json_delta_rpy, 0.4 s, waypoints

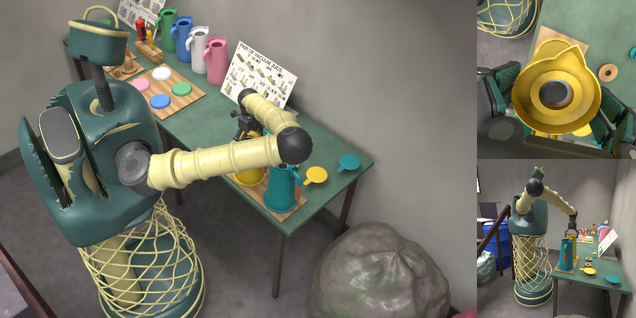R 573 -47 241, 1 0 -100, 94 33 1, 102. Base. Camera -87 -1253 1665, 30 59 -75, 89 -46 -1

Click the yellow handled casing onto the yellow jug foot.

{"arm": {"position": {"x": -0.4, "y": 0.2, "z": 3.4}, "rotation": {"roll": 0.2, "pitch": 0.4, "yaw": 0.1}, "grip": 0.82}}
